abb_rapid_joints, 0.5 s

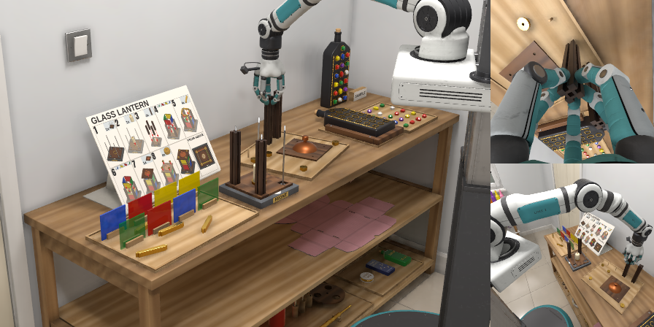R joints 39 75 53 0 53 66, 605 -435 174, 0 0 -100, -26 -97 0, 19, tips 0 -19 146, 17 -5 146, 7 15 145, -8 15 145, -17 -5 146. Torso joints 860. Base. Camera 100 2000 988, 22 -89 -39, -97 -24 1
MoveAbsJ [38.6,74.9,52.6,0.0,52.6,66.3], vmax, fine, tool0;
g_MoveTo 18.8;
Set_thumb [0.0,-18.6,146.2];
Set_index [17.0,-4.7,146.2];
Set_middle [7.2,15.1,145.1];
Set_ring [-7.6,15.1,145.1];
Set_little [-17.2,-5.0,145.8];
Set_torso [860.3];
Set_base [0.0,0.0,0.0];

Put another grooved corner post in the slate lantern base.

MoveAbsJ [38.6,71.4,55.2,0.0,53.5,66.3], vmax, fine, tool0;
g_MoveTo 20.3;
Set_thumb [0.0,12.5,123.0];
Set_index [-21.0,6.4,112.2];
Set_middle [-9.9,-18.8,114.4];
Set_ring [10.5,-18.5,113.7];
Set_little [21.4,4.0,112.4];
